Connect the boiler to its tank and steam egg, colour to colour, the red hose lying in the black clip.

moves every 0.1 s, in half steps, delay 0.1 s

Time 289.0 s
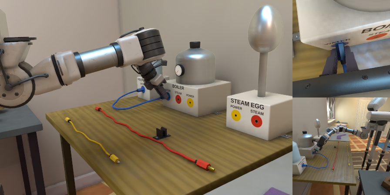C514 R518571548548582531555500416018e501508441

hold
hold
hold
hold
R490484495
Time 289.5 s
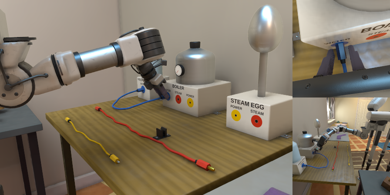C514 R518571548548582531555500416033e501508440

R472454484500498500500
R450442474500488500496
R429456471500476500500
R417476471501466502500
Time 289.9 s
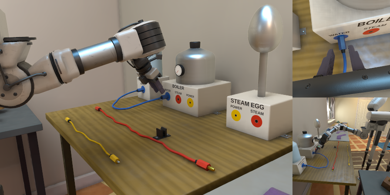C514 R511563544546582534559500419033e501504437

R415488474501462502500
R415492474498460501500
R412494474498458501500
R414496473500458500500e504488465
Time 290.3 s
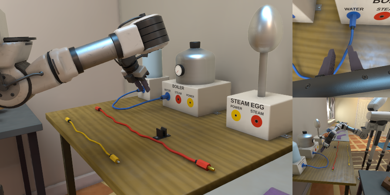C514 R493560538535582545579500438029e503500428

R414496473501460502500
R414498473501460502500
R414498473501460502500
R415500472500460500500
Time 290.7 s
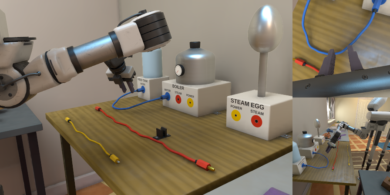C514 R476560532521582553593500463029e504498422

R414500470500460500500
R413502471498460501500
R413504471498460501500
R413508471501460502500
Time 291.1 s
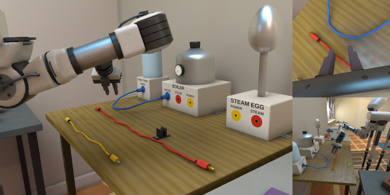C514 R458560526506582557600500491029e505499418

R413514468501460502500
R413518468501460502500
R413524468500460500500e501512513
R411530469500460500500e502514520
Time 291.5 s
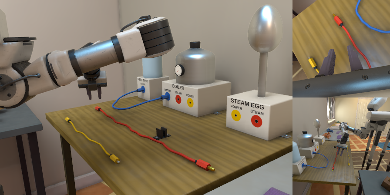C514 R440563520489582557598500519029e506502418

R413534468500460500500e499518529
R412536466498460501500
R414538465498460501500
R432532473501468502500
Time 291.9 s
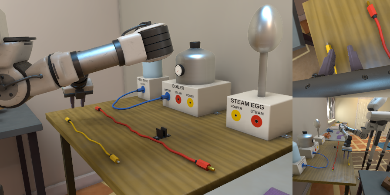C514 R422570513474582551589500546029e506506424

R467516487501484502500
R492504495
hold
R500500500500500500500
R498510504
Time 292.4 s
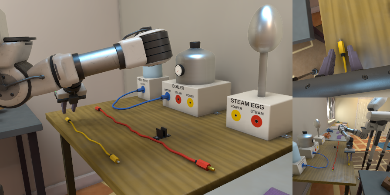C514 R416573510468582548584500555029e505509428

R490526511
R487536513
R488538512
R492534507
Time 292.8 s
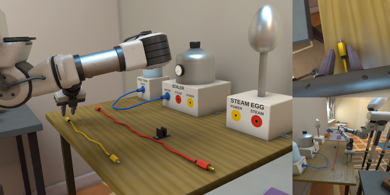C514 R414577512468582548583500555029e505512431

R497530502
R498520501
R500510500
R500502500
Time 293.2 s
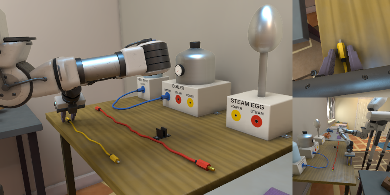C514 R413583513468582548584500555029e505517434

hold
R500500500499500498471
R500500500
hold
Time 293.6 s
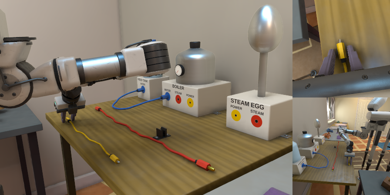C514 R413584513468582548584500555029e505517434

hold
hold
hold
hold
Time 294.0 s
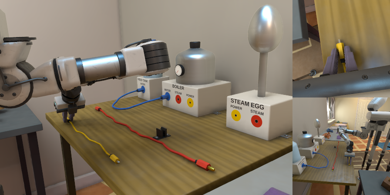C514 R413584513469582548584500555016e505517434

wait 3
R512468500500506500500e504468484
R531438500500512500500
R564434501500524500500
R592452501500534500500
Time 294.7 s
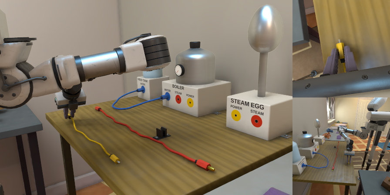C514 R416578513471582549586500552016e505511431

R608464501500540500500
R612468500500542500500
R610472501500542500500
R610478501500542500500e499480440
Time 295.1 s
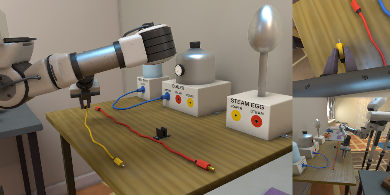C514 R436569513484582555596500528016e507506415

R609484500500542500500
R611488499499542498500
R610494497499542498500
R611496499500540500500
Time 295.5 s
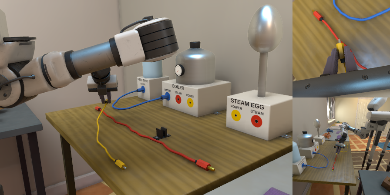C514 R459565513501582557600500498016e507503404

R610500497500540500500
R610502497499542498500
R609504495499542498500e497492488
R609506495500542500500
